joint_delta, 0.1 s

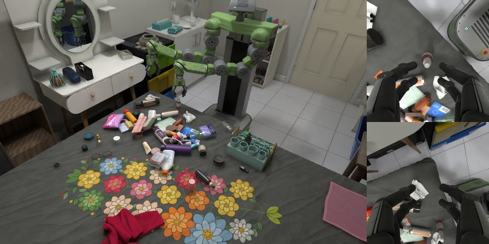R joints 50 4 83 25 121 147 -90, 391 -564 195, 0 0 -100, -94 33 0, 47, tips 19 -32 146, 18 31 146, -18 32 147, -18 -32 146. L joints -51 29 55 15 42 -122 44, 435 -238 134, 0 0 -100, -65 76 0, 44, tips 18 30 146, 18 -30 147, -18 -30 147, -18 30 147. Torso joints 417. Base. Camera 1760 779 1163, -64 -46 -62, -61 79 3

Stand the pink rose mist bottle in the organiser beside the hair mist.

Rt500500500i500500500m500500500r500500500 L500501494502497506497501i500500500m500500500r500500500 B500500500
